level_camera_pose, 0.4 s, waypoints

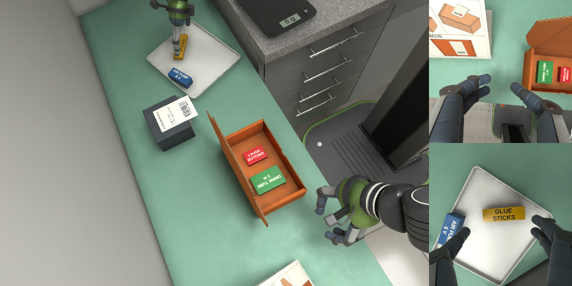R -214 780 715, -17 99 2, 15 0 99, 105, tips 0 -62 146, 12 60 147, -12 60 147. L 146 690 104, -31 94 -15, -43 0 90, 33, tips 0 26 145, 12 -24 146, -12 -25 147. Base. Camera 1656, -12 91 39, 99 13 0
R446695429483599502515500599105t500500500i500500500m500500500 L536673276469594485457500590033t500500500i500500500m500500500 B500500500

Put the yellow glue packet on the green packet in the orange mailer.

R443709431477597504516500599105
